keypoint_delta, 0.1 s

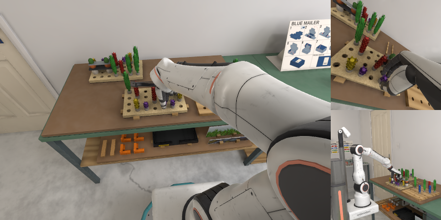R -7 545 520, 0 100 0, 7 0 100, 21, tips 21 45 177, 34 87 178, 9 88 178, -14 61 80, -31 59 72. Base. Camera 629, 0 76 65, 100 0 0

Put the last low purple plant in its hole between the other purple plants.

R499495500500499493501499509t500496500i500506500m500503500r500498505l500500504 B500500500
